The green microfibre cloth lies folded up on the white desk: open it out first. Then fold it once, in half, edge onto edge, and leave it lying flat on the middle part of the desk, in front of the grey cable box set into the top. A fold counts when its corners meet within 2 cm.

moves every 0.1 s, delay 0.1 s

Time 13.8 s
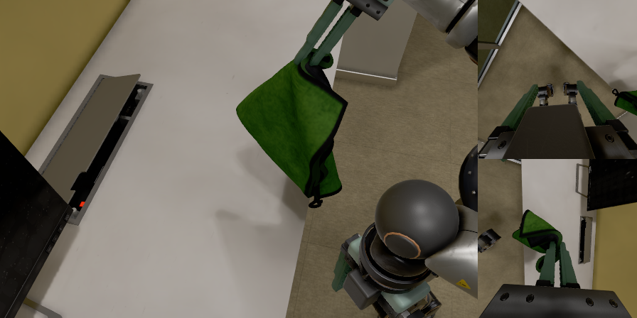C552 R524611378452587485414458529007e548600445 L540649305500600500449500586080e601600269

R518480501499498505500e511485504
R501498504501499502500e506497505
R483517506503500499500e501510507
R470530508504501497500e499518509
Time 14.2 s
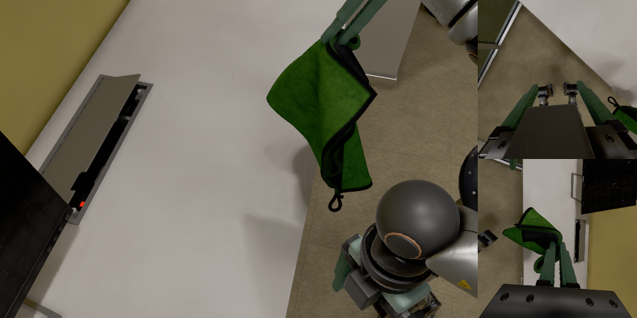C552 R529605379447583484416453528006e552594447 L540649305500600500449500586080e601600269

R464537509505501496500
R463538510505501496500
R463539510505501496500
R463538510504501496500
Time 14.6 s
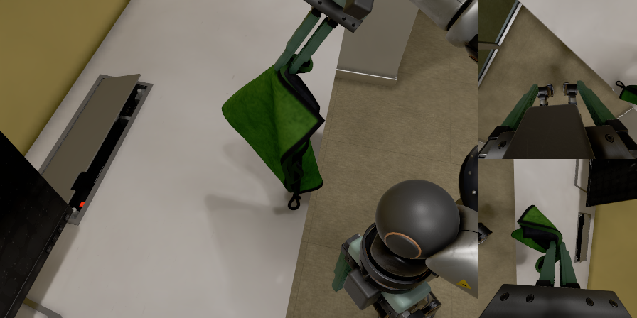C552 R512623383454588492413457525006e551603450 L540649305500600500449500586080e601600269

R463538510504501496500
R463538510505501496500
R463537509505501497500
R463537508505501497500
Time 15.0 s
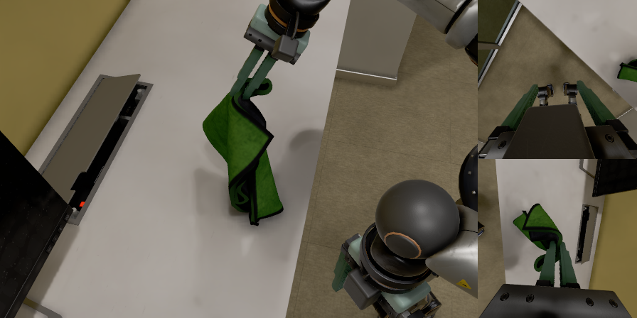C552 R496640387459591499411461524006e549608449 L540649305500600500449500586080e601600269

R464538509
R464538509502500500500
R463538510501500502500
R462537509500500504500
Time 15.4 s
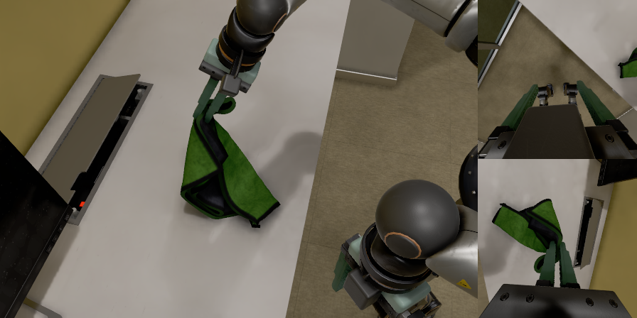C552 R483655391461592503411462523006e547610447 L540649305500600500449500586080e601600269

R463537509499499504500
R463538509499499504500
R463537508499500505500
R463538508499500505500e490506486
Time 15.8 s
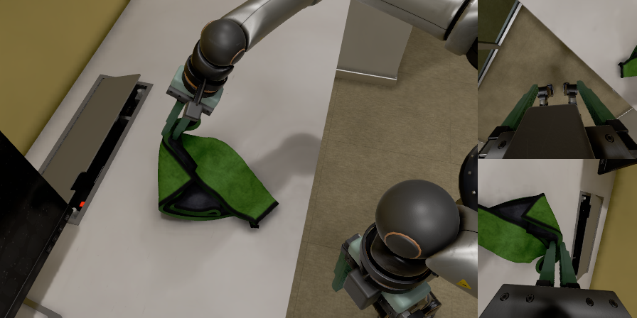C552 R465673395456590502413456523006e543616443 L540649305500600500449500586080e601600269

R463537508499499504500e489509484
R463535508499499504500e488513481
R466534507499500504500e489514479
R470528506
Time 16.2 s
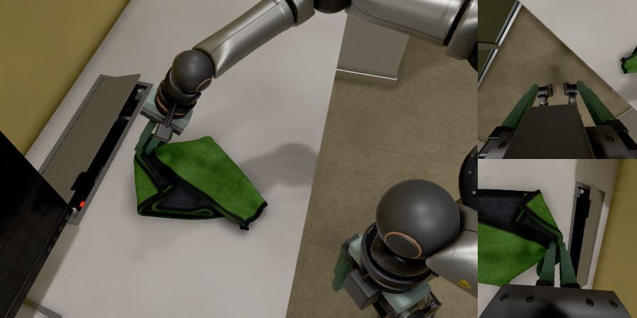C552 R451687399452588501415453523006e539619437 L540649305500600500449500586080e601600269

R475519505499500502500
R480511504
R489505502
hold
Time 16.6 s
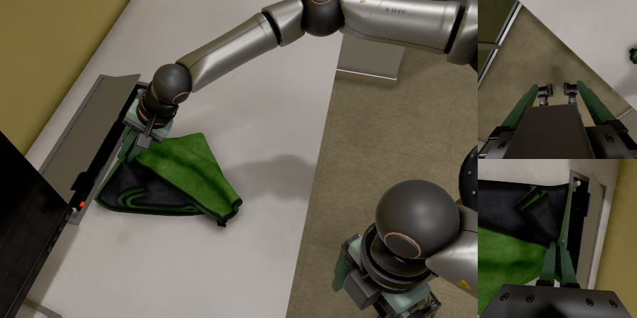C552 R441695401450587500416452524006e535624428 L540649305500600500449500586080e601600269

hold
hold
hold
hold
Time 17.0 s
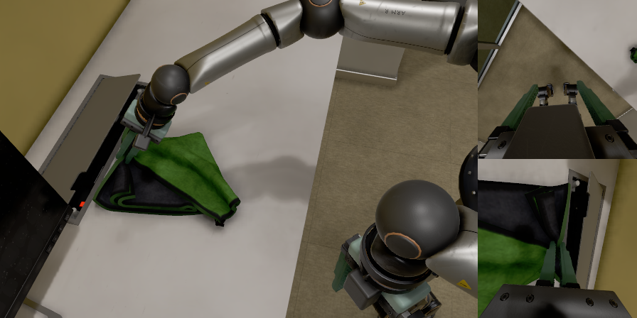C552 R441695401450587500416451524006e535625427 L540649305500600500449500586080e601600269

R499499500500500500513
R499498500500500500529
R499497499
R498497500
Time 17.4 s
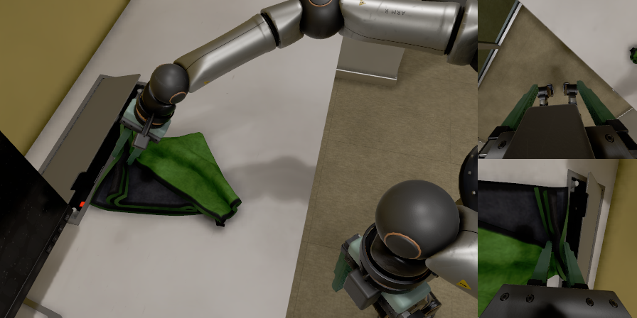C552 R441694401450587500416451524026e535624426 L540649305500600500449500586080e601600269

R497497501
R497496501
R497489500
R498483499499502498500
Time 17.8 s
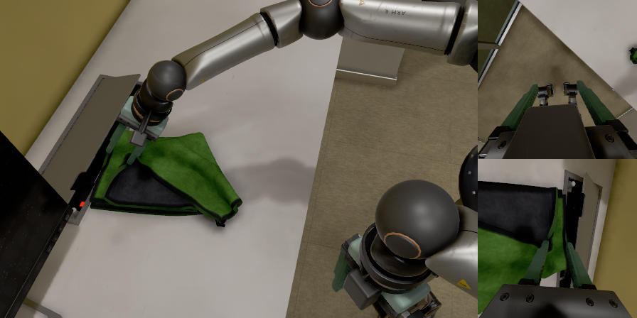C552 R439691401450587500416451523035e534624425 L540649305500600500449500586080e601600269

R508484495497506493500
R519488489496509489500
R525491486495510487500
R527492486495510486500
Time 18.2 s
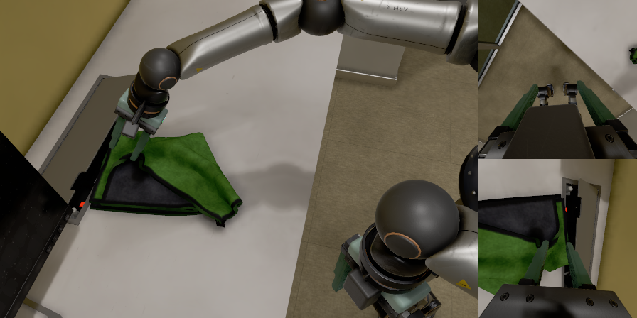C552 R446686397462593501414465536035e534620424 L540649305500600500449500586080e601600269

R528493486495510486500
R527493485495510486500
R527494486495511486500
R528494486495511486500
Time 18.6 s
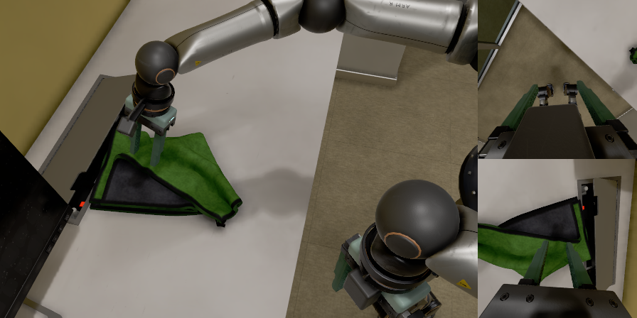C552 R458683391482598498415485551035e533618422 L540649305500600500449500586080e601600269

R528496485495512488500
R528497484496513491500
R529499484498515494500
R530499484499517497500
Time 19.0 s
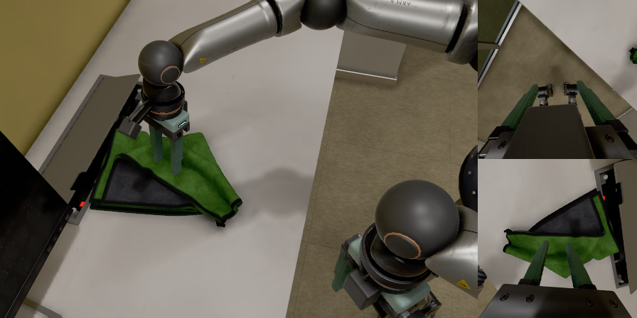C552 R470681385495600495426499567035e534617425 L540649305500600500449500586080e601600269

R530501484500518498500
R530502484500518498500e505494511
R530503484500518498500
R531503483500519499500
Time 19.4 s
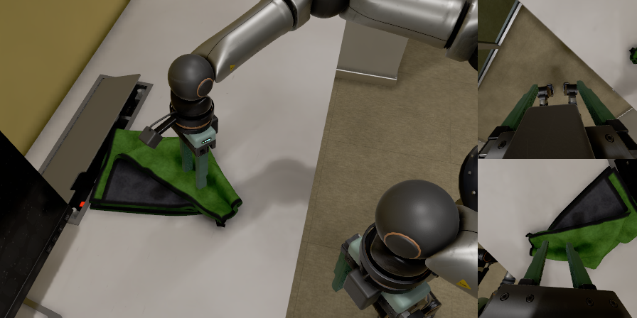C552 R484682378496600497447500585035e536615430 L540649305500600500449500586080e601600269

R530504483500518499500
R530504483500518498500
R530504483500518498500
R531504483500519498500
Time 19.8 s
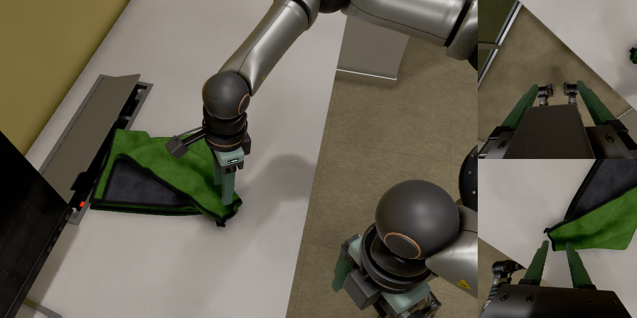C552 R497683371496600499471500596035e537615432 L540649305500600500449500586080e601600269

R530504483500518498500
R531503483500518498500
R531503483499518498500
R531504483499518498500
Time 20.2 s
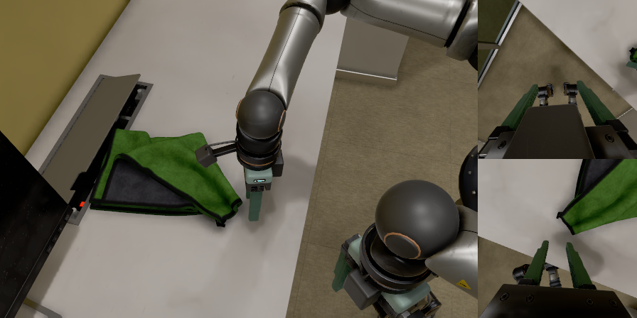C552 R509685365498600500494500600035e536615431 L540649305500600500449500586080e601600269

R529504483500518498500
R528503484500517499500
R521502489500513499500e497497492
R512501493500507499500
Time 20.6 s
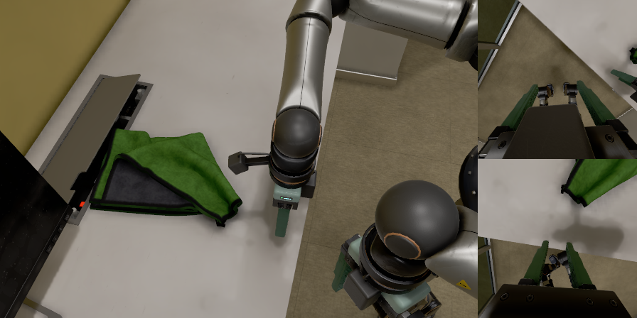C552 R521686359499600500519500598035e535615428 L540649305500600500449500586080e601600269

R505500497500503499500
hold
hold
R494500504
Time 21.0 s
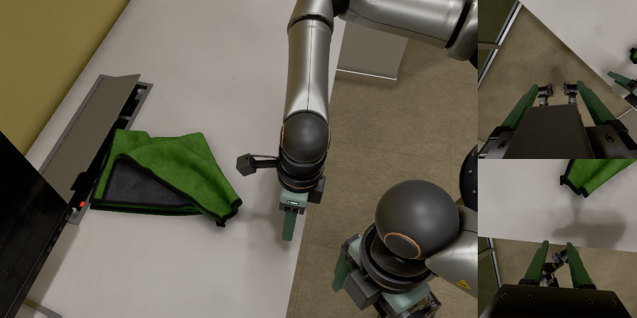C552 R523686357500600500523500597035e535615427 L540649305500600500449500586080e601600269

R488500509500499500508
R478501517500497500500
R469501524500495501509
R464501529500494501500
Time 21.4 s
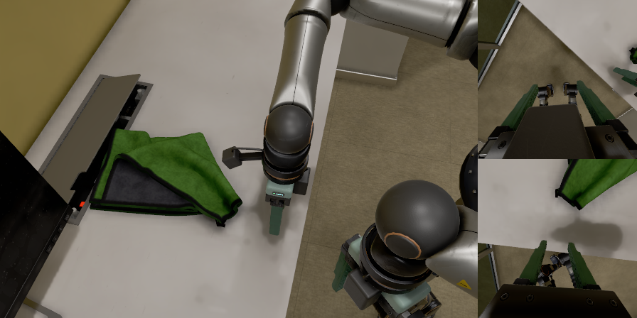C552 R516686362500600500521500598048e536615429 L540649305500600500449500586080e601600269

R461501531500494500508
R460501532500494500500
R460501531500494500509
R460501531500494501500
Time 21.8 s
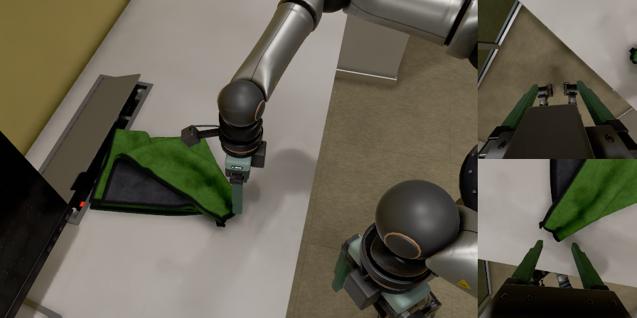C552 R497687377501600500511500599067e538617434 L540649305500600500449500586080e601600269

R460501531501494501508
R460501531501494501500
R462502530500494501505
R468506526500495501500
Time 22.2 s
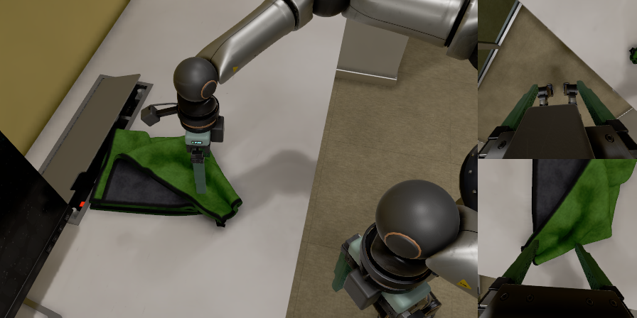C552 R482687388500600500503500600079e537618433 L540649305500600500449500586080e601600269

R475511519500496501500
R485517511
R493520504e496504493
R498520501
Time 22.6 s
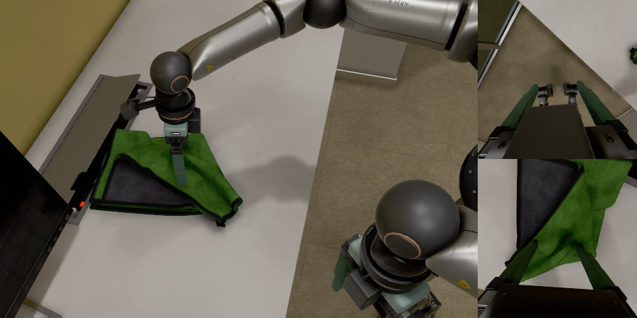C552 R473693395500600499499501600080e535620428 L540649305500600500449500586080e601600269

R499517500
R501511500
hold
hold
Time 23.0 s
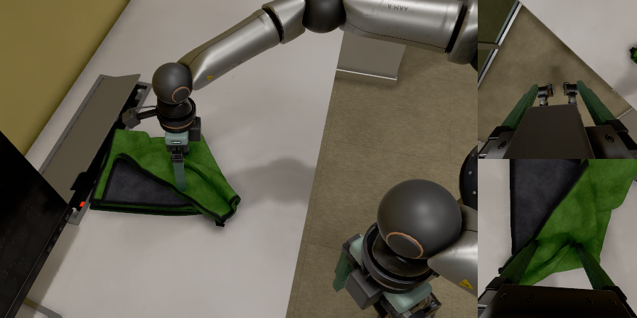C552 R473697395499600500499500600080e535622427 L540649305500600500449500586080e601600269

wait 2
R502505500
R508505497500502499500
R516504494500505499500
R522504492500507499500
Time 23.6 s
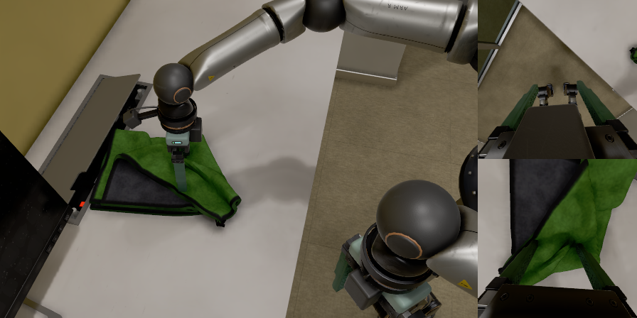C552 R474698395499600500500500600080e535622428 L540649305500600500449500586080e601600269

R526504492500508499500
R527504491500508499500
R527503491499508499500
R527503491499508499500
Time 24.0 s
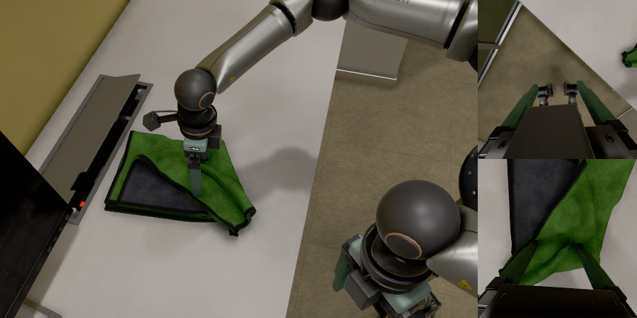C552 R483698391499600500510500599080e538620434 L540649305500600500449500586080e601600269

R527503490500508498500
R527503490500508498500
R527503490500508499500
R527502491500508499500
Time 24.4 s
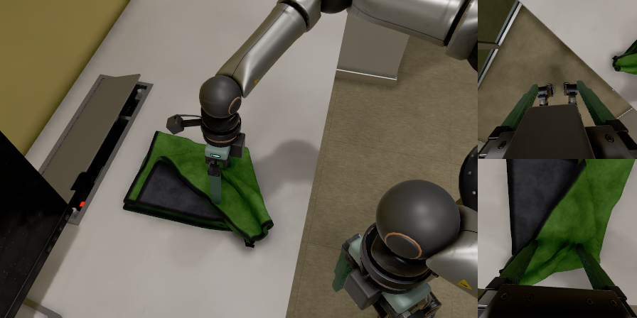C552 R494697387499600500522500598080e540620439 L540649305500600500449500586080e601600269

R526501491500508499500
R519492494499506499500
R509482497499503499497
R500477501500500500500
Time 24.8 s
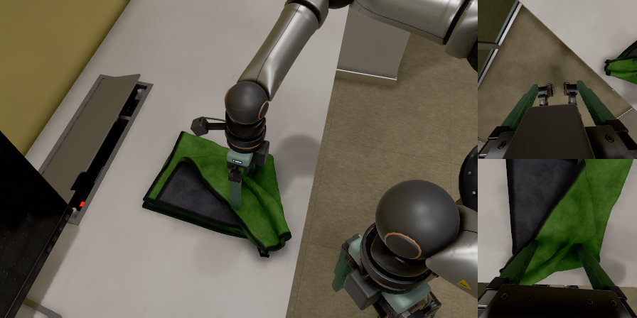C552 R504695384500600500532500595080e543619442 L540649305500600500449500586080e601600269

R494477503500497500496
R491484504500491500500
R489492505501485500495
R487497506501482500500
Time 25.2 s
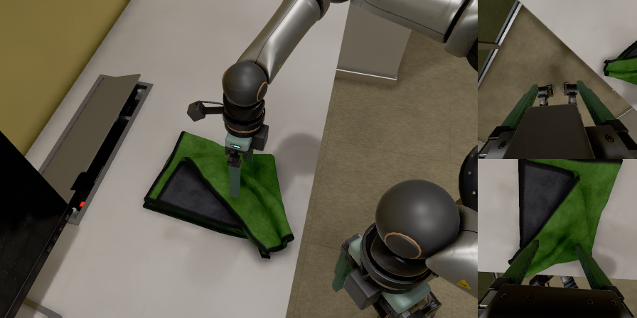C552 R502687385499600500526501596075e543617443 L540649305500600500449500586080e601600269

R485498507500481500496
R485499508500481500500
R485500507500482500496e497497495
R485500507500482500500
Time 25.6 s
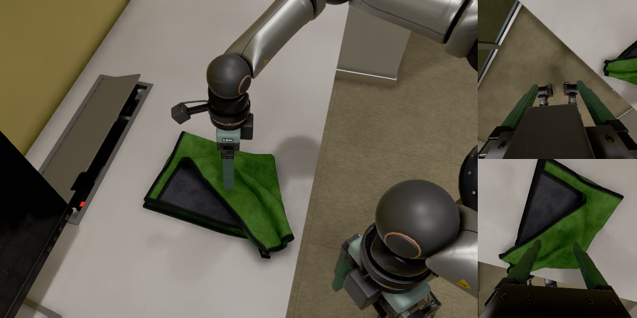C552 R495686388500600500496500600063e542617441 L540649305500600500449500586080e601600269

R485499507501482501496
R486499507501482501500
R485499508500481501496
R485499508500481500500
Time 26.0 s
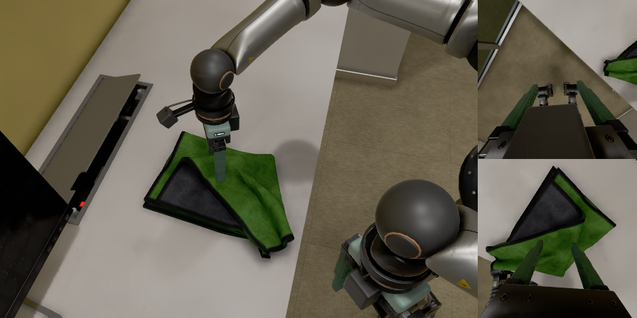C552 R488686391500600500469500595055e540617439 L540649305500600500449500586080e601600269

R485499507500482500495
R485500507500482501500
R485500508501482501496
R485499507501482500500
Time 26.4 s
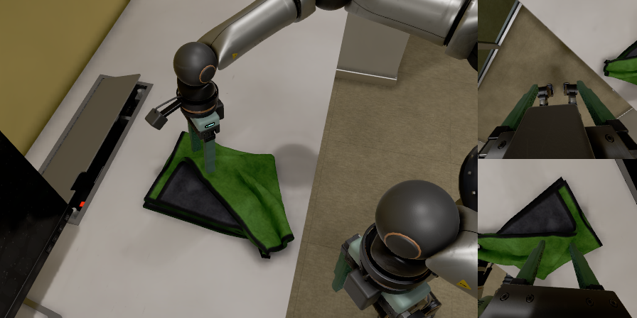C552 R483686394500600499447500585049e539617437 L540649305500600500449500586080e601600269

R485499507500481500496
R485500507500481501500
R485500507500482501496
R485499507501482500500
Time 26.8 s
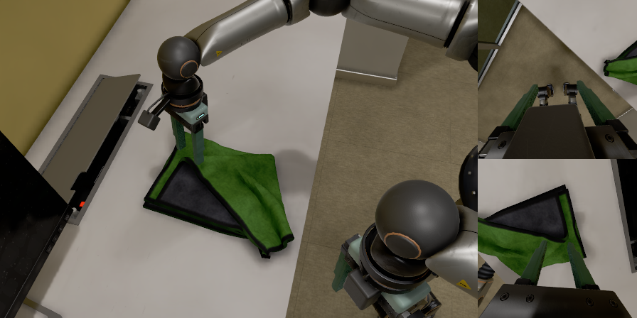C552 R476685397500600500426500567041e537618433 L540649305500600500449500586080e601600269

R485499507501482500497
R487500507500483501500
R489500506500486501500
R493499503500492500500
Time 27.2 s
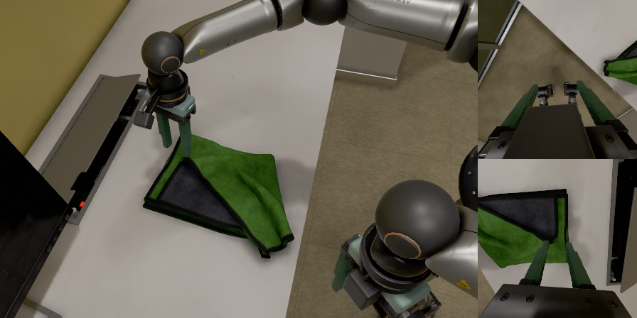C552 R469685400500600500410500544034e535619427 L540649305500600500449500586080e601600269

hold
hold
hold
R497505500495499503500
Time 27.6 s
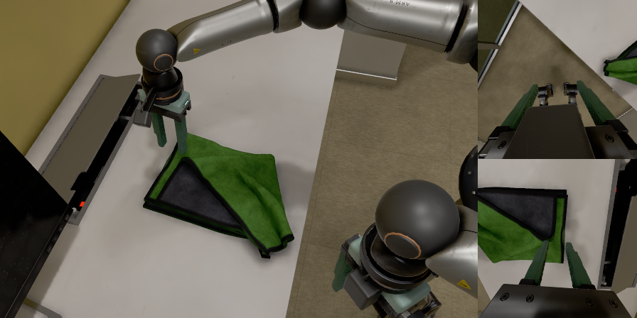C552 R468685400500600500408500540034e534619425 L540649305500600500449500586080e601600269

R495510500490498505500
R494513501487497506500
R493512500486497506500
R493512500486497506500
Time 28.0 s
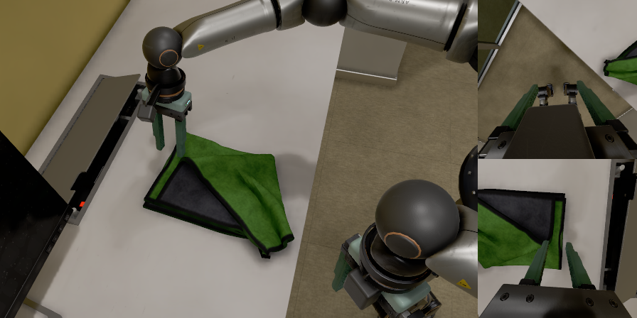C552 R466689400494599485407500537034e537622432 L540649305500600500449500586080e601600269

R494512500487497506500
R495514500490498504500
R496515500494498503500
R498516500
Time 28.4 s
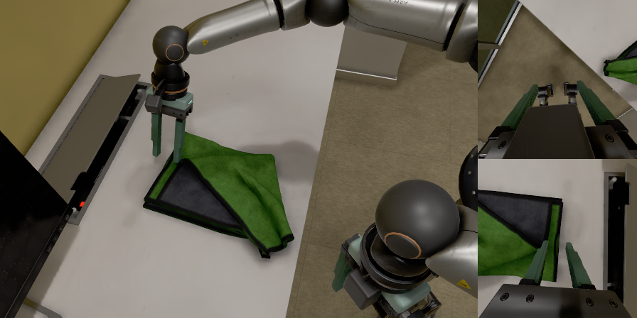C552 R464695400488594468406500533034e539626435 L540649305500600500449500586080e601600269

R500514500499500500500
R500509500
hold
hold
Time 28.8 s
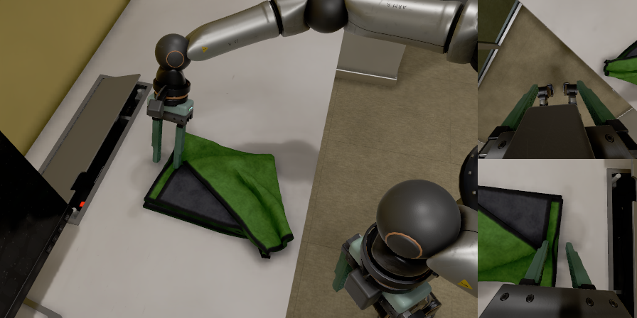C552 R463698400488593466405500533034e539628434 L540649305500600500449500586080e601600269

R500503500
R501501500501500500491
R502501500
R502501500501500501485
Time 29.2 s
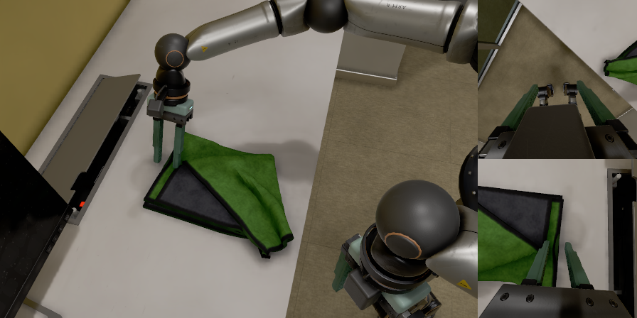C552 R464698400488593466405500533026e539628435 L540649305500600500449500586080e601600269

R503502499
R503502500501500500483
R504502499
R504501499
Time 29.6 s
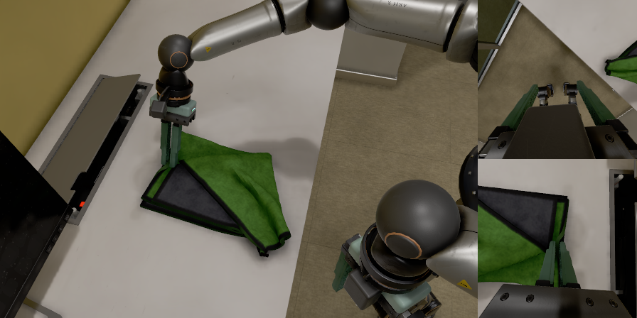C552 R465698399488593466405500533002e540627437 L540649305500600500449500586080e601600269

hold
R501501500
R502496500
R503489500
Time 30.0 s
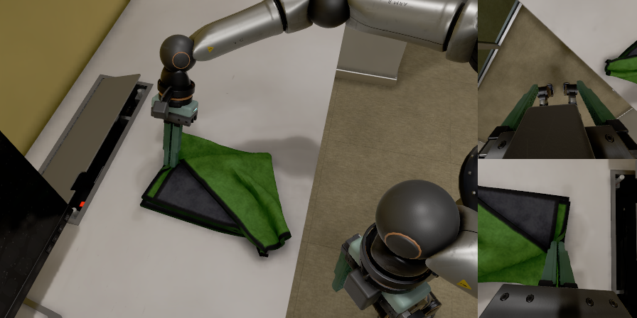C552 R466698399488593466405499533002e540627438 L540649305500600500449500586080e601600269

R504483499500500500500
R504479498e502489506
R503481499
R502487499
